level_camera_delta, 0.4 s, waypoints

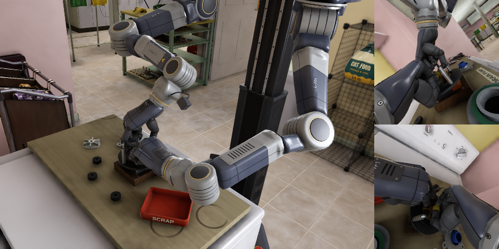R -99 472 681, -1 100 0, -92 -1 -40, 4, tips 18 33 106, 18 59 108, 6 45 62, -10 43 56, -22 42 51. L -87 486 649, -49 72 48, 51 69 -51, 0, tips 21 -44 80, 16 -52 126, 6 -44 74, -10 -40 66, -22 -38 59. Base. Camera 567, 4 49 87, 100 -7 0

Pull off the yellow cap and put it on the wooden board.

R499498499500500500496t501507497i502491495m500500500r500500500l500500500 L498517502498500498500t500500500i503515494m500500500r500500500l500500500 B500500500
